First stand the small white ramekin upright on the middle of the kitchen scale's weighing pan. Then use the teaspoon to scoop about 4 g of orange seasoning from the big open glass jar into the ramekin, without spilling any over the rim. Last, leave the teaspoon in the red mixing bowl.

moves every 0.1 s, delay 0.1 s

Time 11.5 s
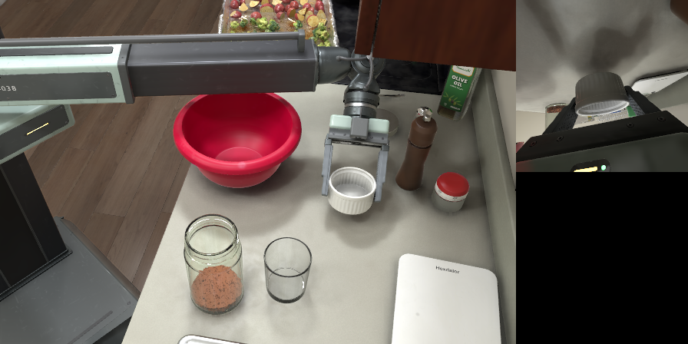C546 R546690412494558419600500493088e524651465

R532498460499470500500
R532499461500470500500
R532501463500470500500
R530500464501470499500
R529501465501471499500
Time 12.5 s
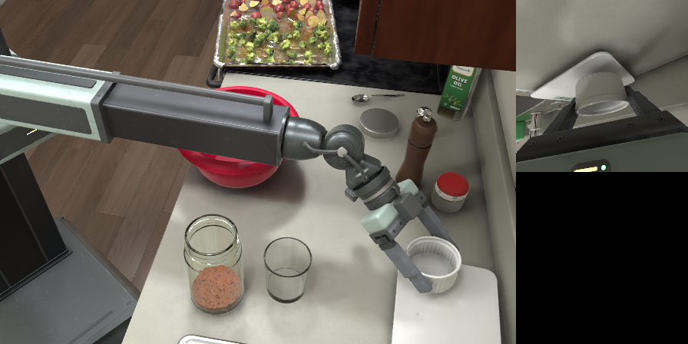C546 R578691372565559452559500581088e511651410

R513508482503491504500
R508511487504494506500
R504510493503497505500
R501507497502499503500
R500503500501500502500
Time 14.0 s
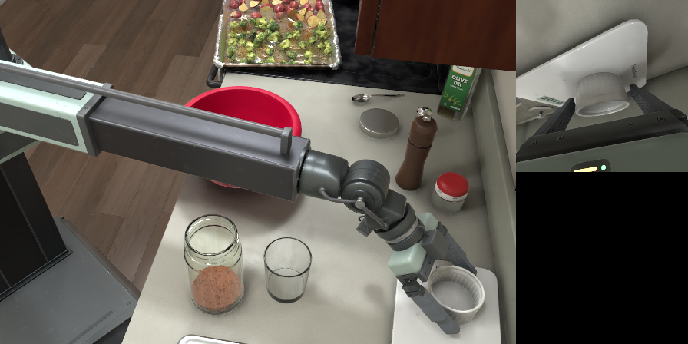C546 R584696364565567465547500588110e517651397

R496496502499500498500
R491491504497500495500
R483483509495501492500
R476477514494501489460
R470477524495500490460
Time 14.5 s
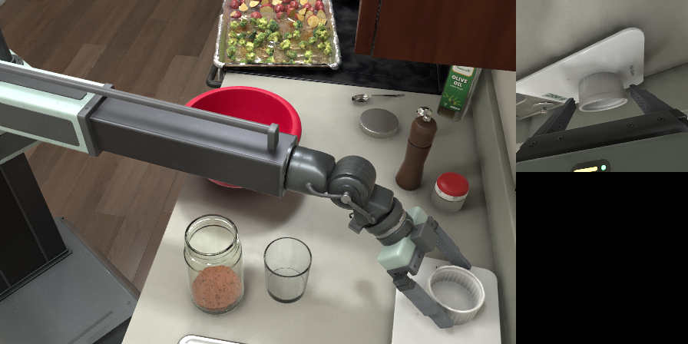C546 R578691367571559461548500588110e505651404

R467482534496500492460
R469494543499501497500
R473506549502501503500
R481513552503502506460
R490515553503504507460
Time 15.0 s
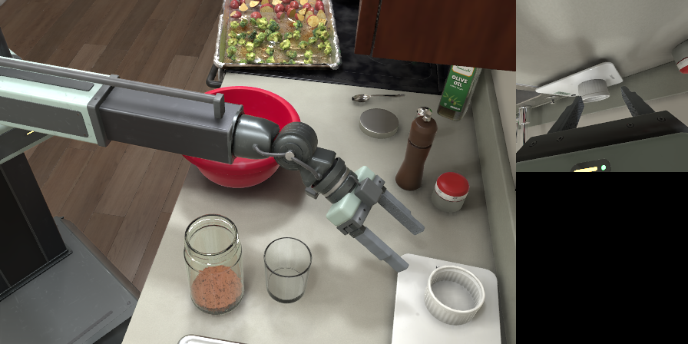C546 R562687389574554459549499587055e488651426

R499515555503505508460
R505514556502505508470
R506511556501506507500
R504508556501508506500
R501505556500508504500
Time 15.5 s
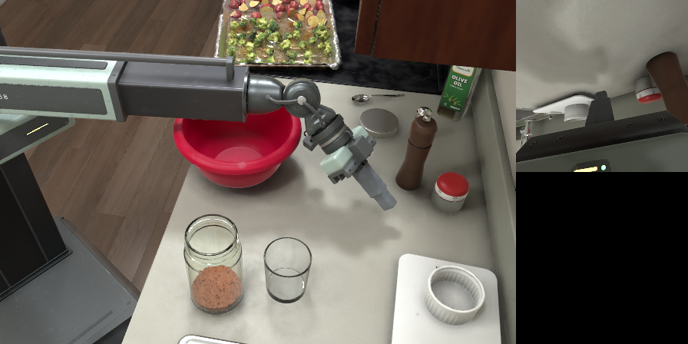C546 R563694420562564454558503581000e497651456

R498502556498509503500
R496500556497509502500
R495497556497509500500
R493494555496510499500
R491491555495510498500
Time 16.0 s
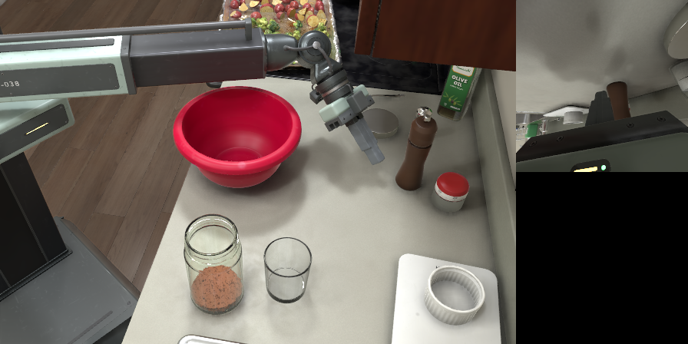C546 R561694451550564441571508570000e502651491

R489489554495510496500
R488487552495510494500
R490485553495510493500
R494484554495509493500
R505484552495507493500
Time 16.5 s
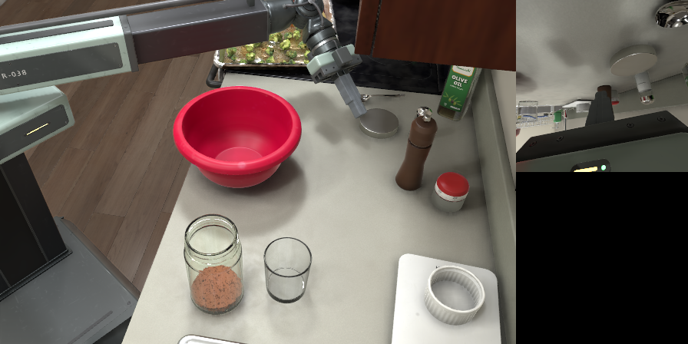C546 R555687481543553427584507554000e502651525

R514486549496506494500
R517489543497505495500
R514491536498504495500
R509493525499502497500
R505495515499501498500
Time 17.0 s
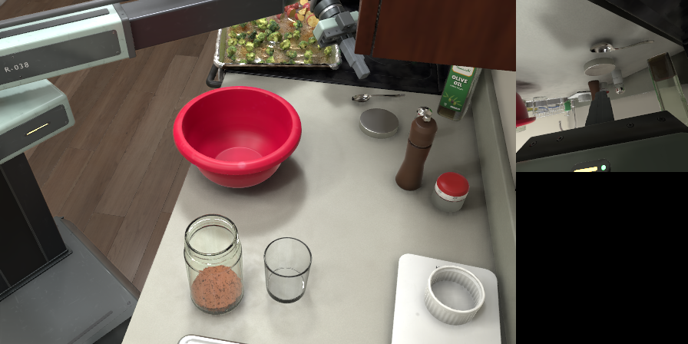C546 R562681505541544420589501546000e512651549

R502498506
hold
hold
hold
R501502500e500503500
R501509500e501510500
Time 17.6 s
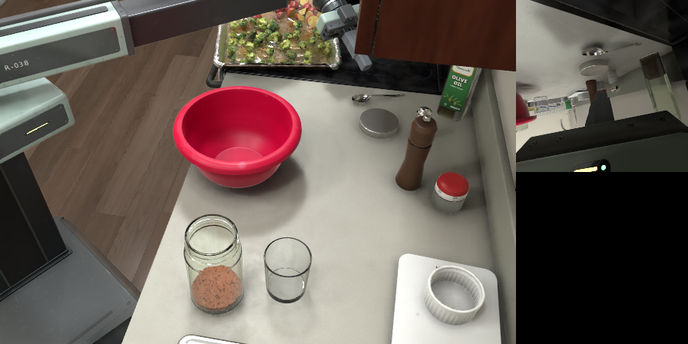C546 R563680507541543419589500545000e512651551

R500517500e500517500
R500523500e500521499
R500526500e501522499
R500526500e501522499
R500522500e500522500
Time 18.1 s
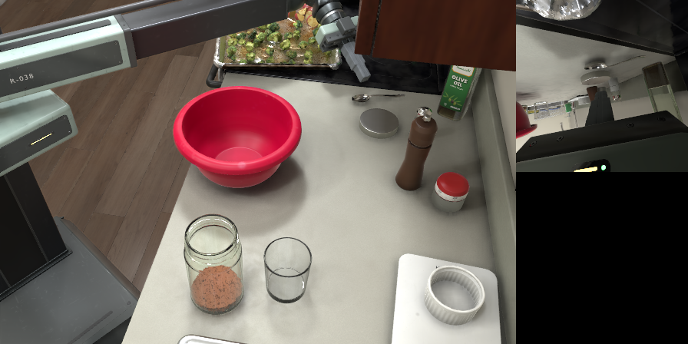C546 R563691507541544420589500545000e513663550

R500516500e500519501
hold
hold
hold
R500502500501500500500
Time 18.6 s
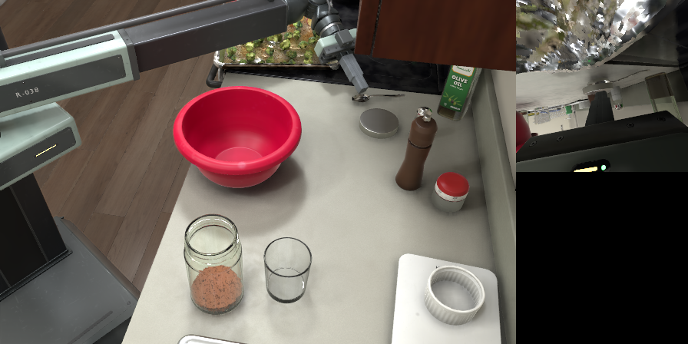C546 R563696507541543419589500545000e512667551

R501504499502500501500
R503508499503500502500
R504511499505499503500
R501514498506498503500
R496513496506497503500
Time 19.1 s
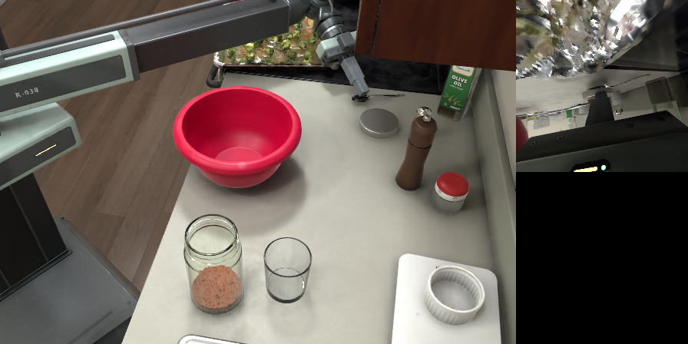C546 R564699507540547422589500546000e514667549

R488508491504491502500
R481504487502485501500
R478504484501482501500
R478504484500481502500
R477504484500481502500
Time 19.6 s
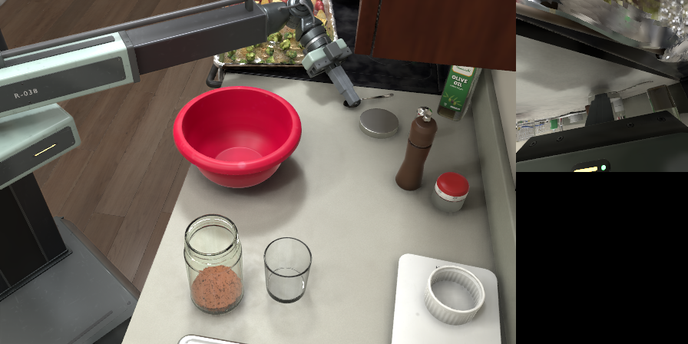C546 R555702501556552435576499565000e492667532

R477504484501482501500
R477505483501482501500
R477505483500481502500
R477505483500481502500
R478503485500483501500
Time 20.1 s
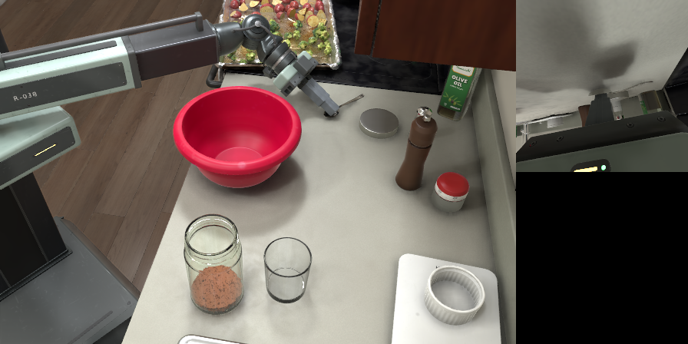C546 R542702493575552459548500588000e466667509

R486497489499490498500
R494490495497497495500
R498488499497500495500
R499491500498501496500
R500495500
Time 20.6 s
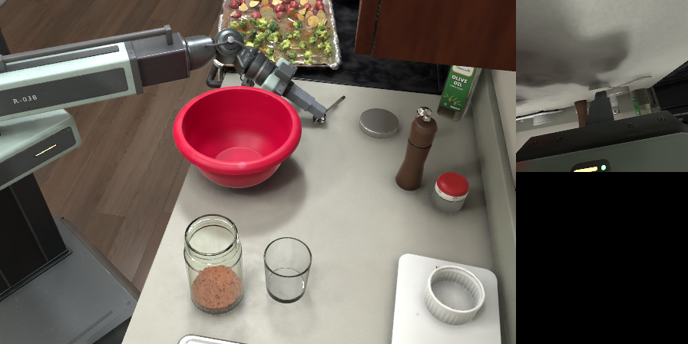C546 R537698489582546467537500593000e458667503

hold
hold
hold
R501500501500502500540
R502500503500505500540
R504500507500510500540
